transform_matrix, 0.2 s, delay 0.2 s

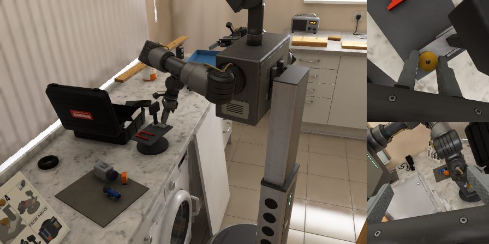R 338 -275 1356, 14 99 -7, 97 -15 -17, 110. L 502 43 1046, 24 24 -94, 70 -71 0, 27. Base. Camera -428 1258 1927, 48 -72 -51, -85 -53 -5
right matrix: 0.177 0.974 0.139 0.338 0.045 -0.149 0.988 -0.275 0.983 -0.168 -0.070 1.356; gripper: 0.110
left matrix: 0.669 0.703 0.243 0.502 0.660 -0.712 0.240 0.043 0.341 0.000 -0.940 1.046; gripper: 0.027
base: 0.000 0.000 0.000

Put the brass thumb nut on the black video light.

left matrix: 0.668 0.703 0.244 0.503 0.661 -0.711 0.239 0.044 0.342 0.001 -0.940 1.043; gripper: 0.022
